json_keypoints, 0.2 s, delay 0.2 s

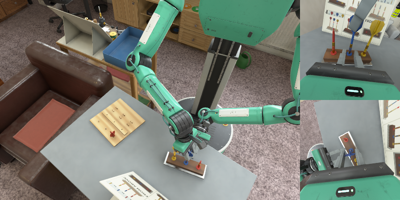R 595 -5 144, 8 33 -94, 96 -27 -1, 33. L 561 -2 64, 96 -9 -26, -10 -100 0, 26. Base. Camera 992 -23 1012, -55 -23 -80, -39 92 0
{"right": {"points": [585.2, -44.9, 257.3, 569.4, 1.9, 144.8, 620.5, -12.2, 144.2]}, "left": {"points": [445.7, 8.6, 95.1, 558.8, -25.2, 63.5, 563.2, 20.2, 63.7]}, "base": [0.0, 0.0, 0.000]}

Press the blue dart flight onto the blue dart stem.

{"right": {"points": [584.1, -45.2, 255.0, 573.8, 0.9, 142.6, 616.2, -10.8, 142.5]}, "left": {"points": [446.0, 8.7, 94.7, 559.1, -25.0, 63.2, 563.5, 20.4, 63.3]}, "base": [0.1, 0.0, 0.000]}
